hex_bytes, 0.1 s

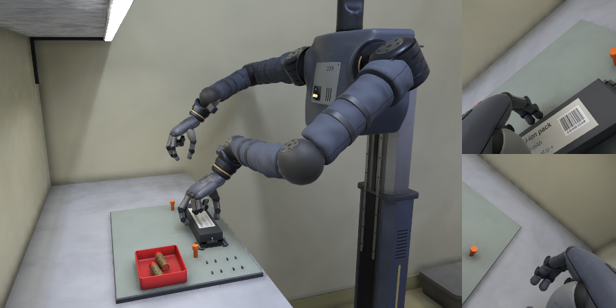R -169 321 1325, 0 100 0, -95 0 -31, 28, tips 15 25 125, 23 68 126, 6 68 125, -10 40 66, -21 39 60. L -89 433 1043, 0 100 1, 95 0 31, 72, tips 15 -3 124, 23 -90 125, 6 -90 125, -10 -41 63, -22 -40 57. Base. Camera 477, 0 23 97, 100 1 0

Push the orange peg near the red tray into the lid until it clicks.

800800800800800800B658008008008008008008008008008008008008008008007B47E678C80E7FD82B5DC8007B380080084E80080084E800800805810800800800800800800
